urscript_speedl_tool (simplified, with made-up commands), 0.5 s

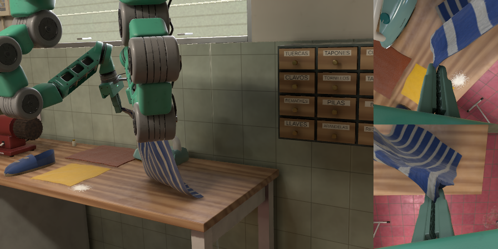R -127 302 1492, 16 96 21, 94 -9 -33, 3. L -275 302 1734, 17 96 20, -27 24 -93, 3. Base. Camera 579, -1 20 98, 100 5 0

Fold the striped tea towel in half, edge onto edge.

right: speedl(in_tool([-0.015, 0.014, -0.197, -0.11, 0.31, -0.01]), a=5)
right: rq_move(254)
left: speedl(in_tool([0.024, -0.030, -0.183, 0.30, 0.13, 0.05]), a=5)
left: rq_move(255)
set_base([0.000, 0.000, 0.000])
